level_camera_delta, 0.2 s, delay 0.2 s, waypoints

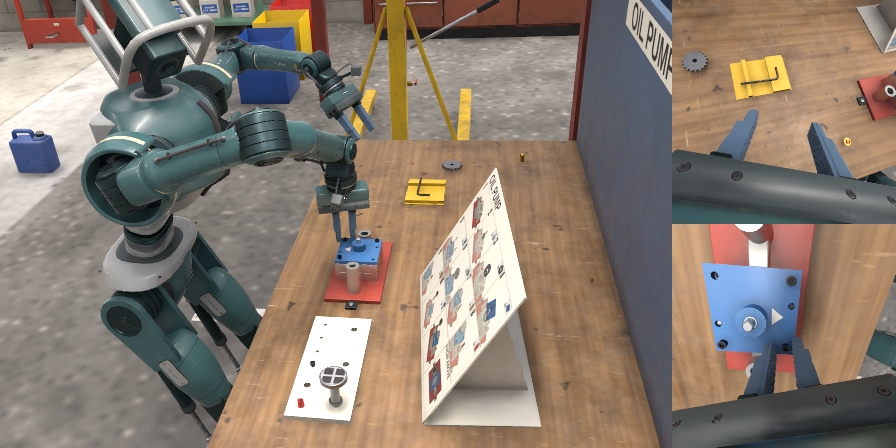R -40 807 1313, 0 100 0, -99 0 -12, 20. L 16 709 1660, 53 77 -37, -57 0 -82, 59. Base. Camera 1743, -4 51 86, 100 8 0

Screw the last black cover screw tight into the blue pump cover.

R500460480500478501500 L500501500500499500500 B500500500
